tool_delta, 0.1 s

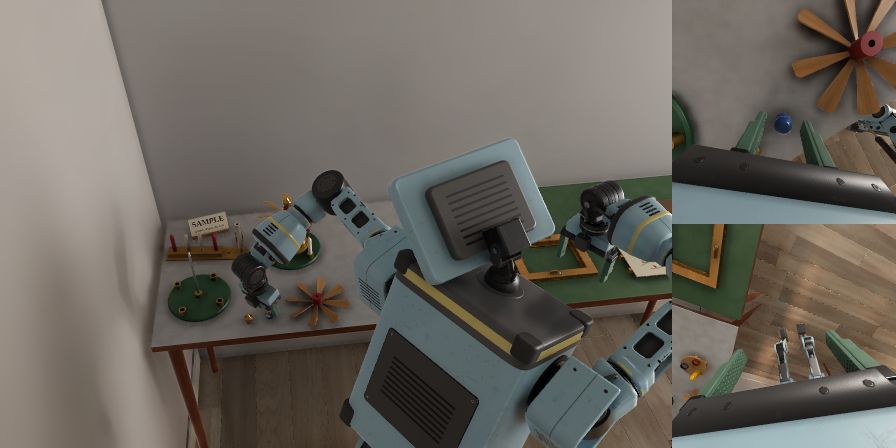R 579 1146 1158, 0 100 0, 65 0 -76, 110. L -237 1423 1283, 15 97 21, 80 1 -61, 48. Base. Camera 1462, -2 65 76, 100 3 0

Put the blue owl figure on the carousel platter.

R500500500 L500500501500500499472 B500500500
